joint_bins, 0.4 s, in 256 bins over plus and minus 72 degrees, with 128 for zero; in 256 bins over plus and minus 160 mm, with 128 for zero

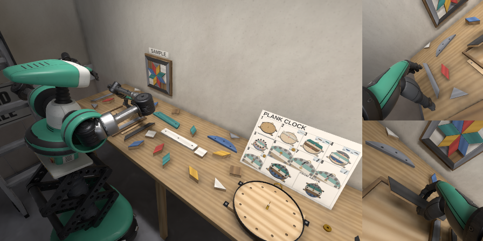R joints 112 15 -95 105 61 -86 92, 499 72 57, 0 0 -100, 100 -1 0, 25, tips 15 30 124, 23 70 125, 6 71 125, -10 43 56, -22 41 51. L joints 119 106 -75 124 92 -82 19, 405 417 187, 1 0 -100, -100 0 -1, 96, tips 15 12 123, 21 -106 124, 4 -106 125, -13 -107 122, -28 -104 102. Torso joints 172. Base. Camera -170 -952 764, 63 53 -57, 65 -76 2

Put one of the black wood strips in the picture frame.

127 125 128 126 128 127 129 27 128 128 128 128 128 128 128 128 128 128 128 128 128 128 128 128 128 128 128 128 128 128 255 128 128 128 128 128 128 128 128 128 128 128 128 128 128 128 129 128 128 128
